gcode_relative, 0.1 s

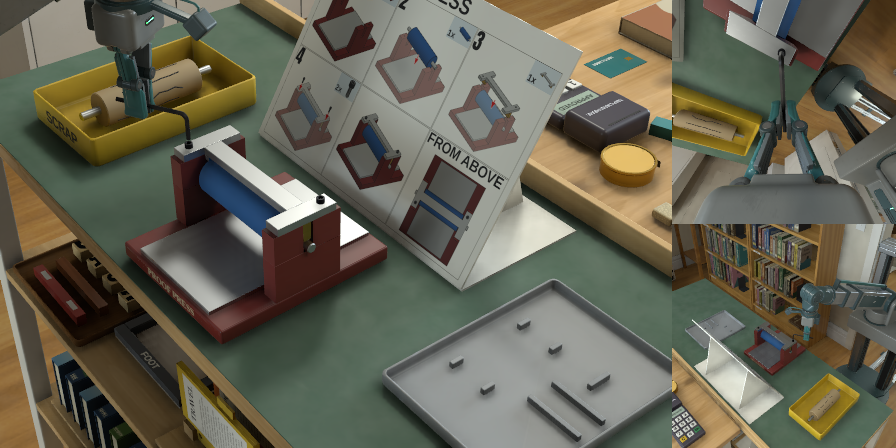R 586 -84 172, 0 0 -100, -87 -48 0, 3. Base. Camera 70 -1090 832, 50 62 -60, 78 -62 0

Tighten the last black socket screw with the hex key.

G91 G1 X-0.1 Y0.0 Z-2.2 A0.2 B0.2 C0.3 S0.0
